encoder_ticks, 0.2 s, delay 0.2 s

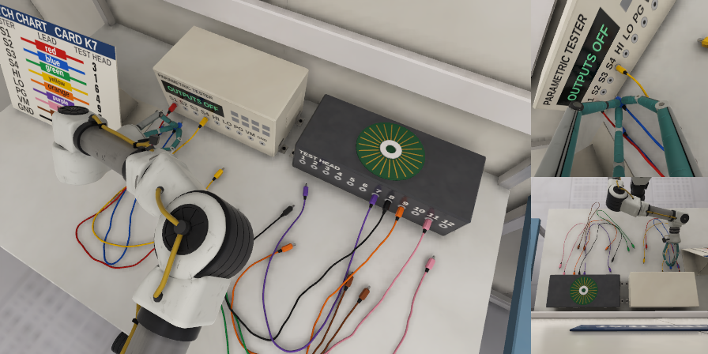R joints 109 1 -104 87 -131 76 96, 699 165 56, 80 2 -60, -60 -1 -80, 5, tips 0 -4 198, 11 4 200, -10 4 200. Torso joints 258. Base. Camera 386 -288 724, 40 21 -89, 47 -88 0
3291,2054,863,3042,554,2917,3141,5,0,-4,198,11,4,200,-10,4,200,258,0,0,2048

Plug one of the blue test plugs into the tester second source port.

3315,2186,815,3206,513,2914,3202,0,0,-2,197,-3,0,195,4,0,195,259,0,0,2048
